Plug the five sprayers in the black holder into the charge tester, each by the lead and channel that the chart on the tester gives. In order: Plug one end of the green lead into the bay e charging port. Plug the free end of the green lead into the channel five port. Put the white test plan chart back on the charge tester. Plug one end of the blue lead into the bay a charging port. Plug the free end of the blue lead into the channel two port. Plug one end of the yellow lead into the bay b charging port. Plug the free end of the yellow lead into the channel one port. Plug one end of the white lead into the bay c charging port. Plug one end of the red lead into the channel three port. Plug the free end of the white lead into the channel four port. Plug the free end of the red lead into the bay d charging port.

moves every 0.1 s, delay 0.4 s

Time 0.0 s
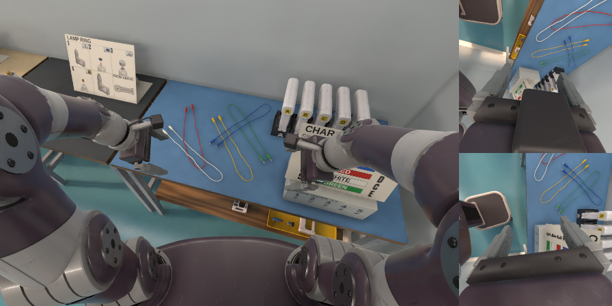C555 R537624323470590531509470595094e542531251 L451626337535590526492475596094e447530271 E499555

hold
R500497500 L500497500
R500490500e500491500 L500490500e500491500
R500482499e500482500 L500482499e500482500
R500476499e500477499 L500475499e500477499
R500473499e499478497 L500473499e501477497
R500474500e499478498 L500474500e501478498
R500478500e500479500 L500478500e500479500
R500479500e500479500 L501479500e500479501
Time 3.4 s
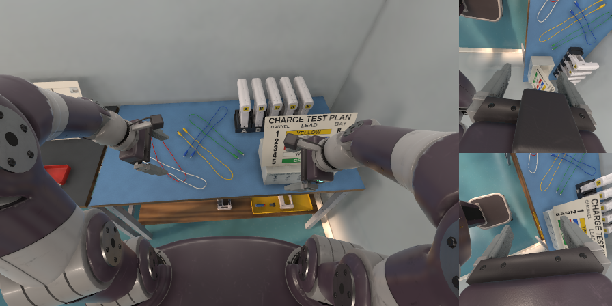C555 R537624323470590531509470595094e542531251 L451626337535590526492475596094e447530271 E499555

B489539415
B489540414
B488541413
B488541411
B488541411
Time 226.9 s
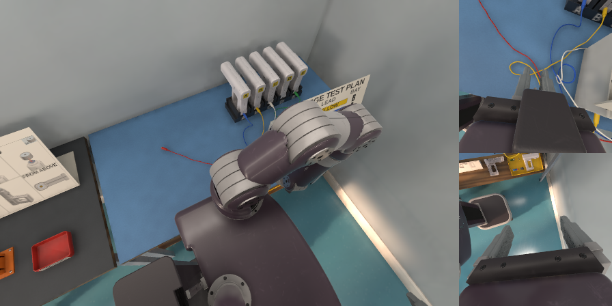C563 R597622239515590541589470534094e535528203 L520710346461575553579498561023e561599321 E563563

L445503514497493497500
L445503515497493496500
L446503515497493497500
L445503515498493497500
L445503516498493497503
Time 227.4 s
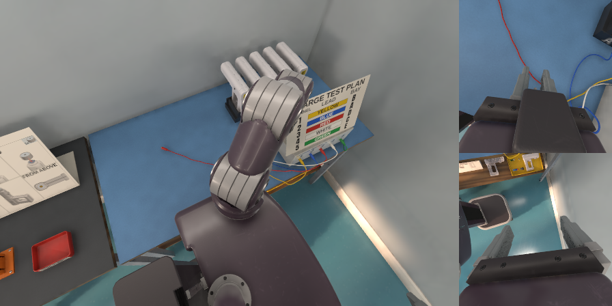C563 R597622239515590541589470534094e535528203 L494712352460581543571497571027e526600347 E563563

L444502516497493497500
L444502515496492498496
L445502515497492498500
L446502516497493497500
L446502516497493497500
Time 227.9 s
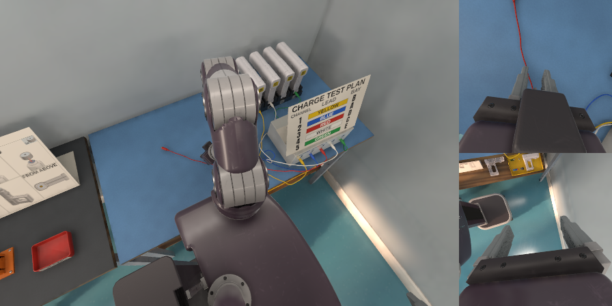C563 R598622239515590541589470534094e536528203 L465714361461585534561497579030e486596351 E563563

L447502515497493498500
L451501514497493498500
L463500511498495498500
L475500508498497499500
L488499503499498500500
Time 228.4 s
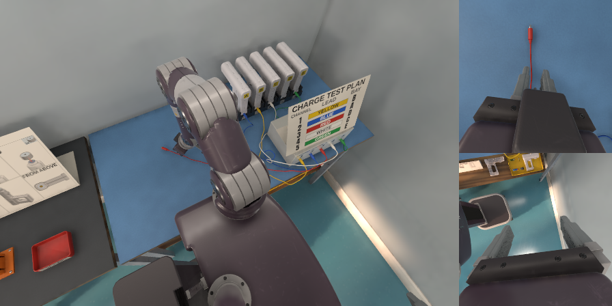C563 R598622239515590541589470534094e536528203 L436716368461589524550499587026e465596347 E563563

L497499501
hold
hold
hold
hold
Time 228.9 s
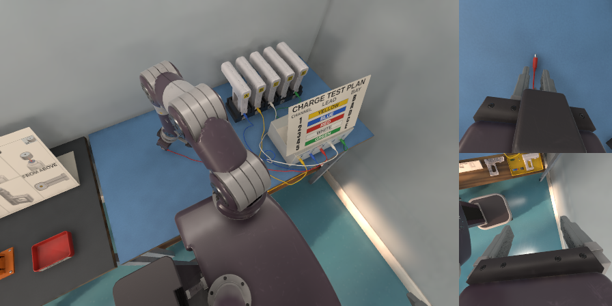C563 R598622239515590541589470534094e536528203 L424716372463591519545500589026e458597346 E563563

L502499499
hold
L502498499
hold
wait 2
L497508501500498500500
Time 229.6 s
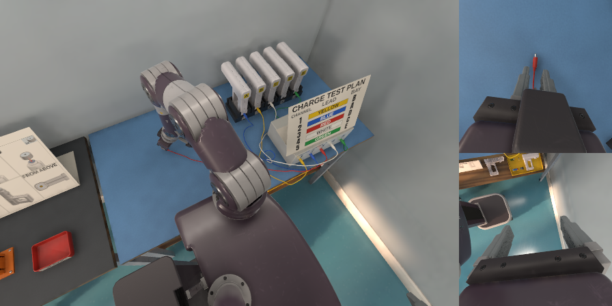C563 R598622239515590540589470534094e536528203 L424716372462591519545500589026e459597346 E563563

L493517503500496500500
L491523503500495500500
L491523504500495500500
L494519502
L497514501
L500509500
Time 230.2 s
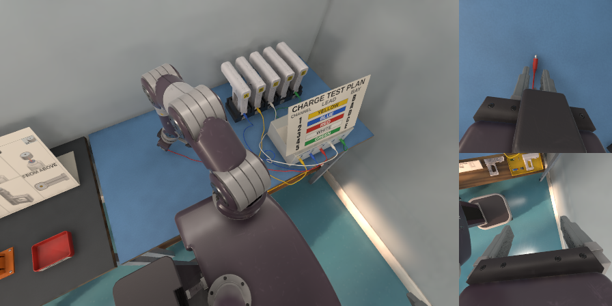C563 R598622239515590541589470534094e536528203 L422721373462591517542500591026e457604348 E563563

L501506499
hold
hold
hold
hold
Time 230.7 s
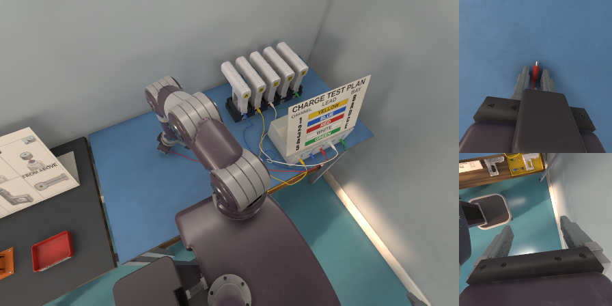C563 R598622239515590541589470534094e536528203 L420730374461591516539500592025e456611348 E563563

L501501499500499500494
L501501499500499500475
hold
L501500498
hold
